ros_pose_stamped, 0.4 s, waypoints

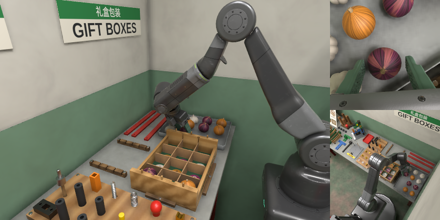R 523 -152 39, -28 -37 -88, -88 47 8, 61. Base. Camera 291 637 499, 35 -85 -40, -92 -38 0
pose: {position: {x: 0.5234, y: -0.1522, z: 0.0395}, orientation: {x: 0.506, y: -0.828, z: 0.088, w: 0.225}}
gripper: {position: 0.0612}
base: {forward: 0.0000, left: 0.0000, turn_left: 0.000}

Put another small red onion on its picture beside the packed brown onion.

pose: {position: {x: 0.5234, y: -0.1522, z: 0.0396}, orientation: {x: 0.506, y: -0.829, z: 0.087, w: 0.222}}
gripper: {position: 0.0497}
base: {forward: 0.0000, left: 0.0005, turn_left: 0.000}
